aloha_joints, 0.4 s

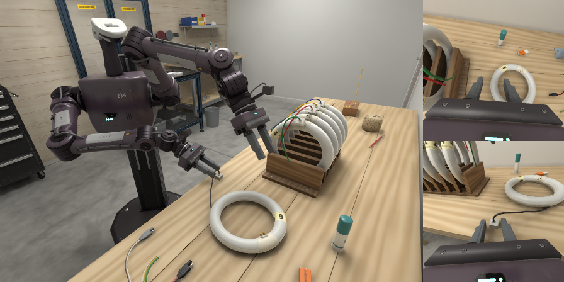R joints 70 -15 -88 78 -21 -37 -97, 432 393 28, 44 79 -43, 87 -49 0, 33. L joints 137 -13 116 97 44 13 40, 557 529 165, 49 35 -80, 67 -74 9, 46. Torso joints 579. Camera 1056 348 467, -89 6 -45, 9 100 -5
[2.391, -0.225, 2.030, 1.699, 0.777, 0.229, 0.692, 0.41, 1.227, -0.257, -1.531, 1.364, -0.359, -0.647, -1.687, 0.30, 0.579]

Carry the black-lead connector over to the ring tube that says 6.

[2.391, -0.226, 2.030, 1.699, 0.777, 0.228, 0.692, 0.41, 1.222, -0.309, -1.563, 1.286, -0.302, -0.654, -1.696, 0.30, 0.579]
